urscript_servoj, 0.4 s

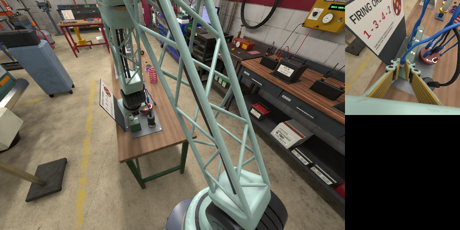R joints -20 33 135 7 -25 -2, 723 230 975, 57 15 -80, 25 -97 0, 17. Torso joints 155. Camera 55 181 1585, 65 -25 -72, -36 -93 0
servoj([-0.3447, 0.5834, 2.3630, 0.1268, -0.4410, -0.0415])
rq_move(231)
set_torso([0.155])

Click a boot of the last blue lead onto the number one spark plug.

servoj([-0.3441, 0.6243, 2.3658, 0.1173, -0.4844, -0.0311])
rq_move(255)
